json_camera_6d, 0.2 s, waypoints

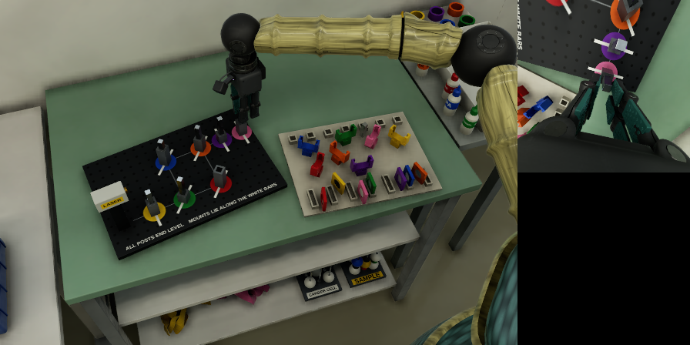R -32 -156 1283, 2 58 81, -45 -72 53, 21. Camera 1849, -1 -58 -81
{"arm": {"position": [-0.032, -0.156, 1.283], "rotation": [-0.892, 0.378, -0.248, -0.451, -0.720, 0.527], "gripper": 0.021}}

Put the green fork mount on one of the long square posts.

{"arm": {"position": [-0.031, -0.171, 1.263], "rotation": [-0.892, 0.380, -0.245, -0.452, -0.724, 0.521], "gripper": 0.021}}
